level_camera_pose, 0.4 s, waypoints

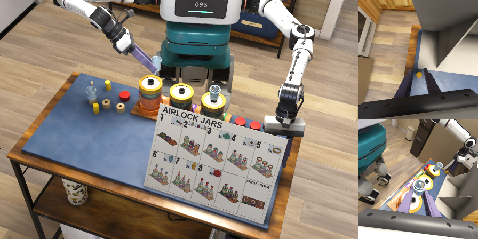R -56 1085 1285, 69 71 -12, 15 -30 -94, 34. L 386 1227 963, -3 94 -34, -100 0 8, 37. Base. Camera 1318, 3 73 68, 100 -4 0
R486771571569571488515470406034 L596807491497594466400500508037 B500500500

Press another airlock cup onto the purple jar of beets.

R506774562570571490489497401021
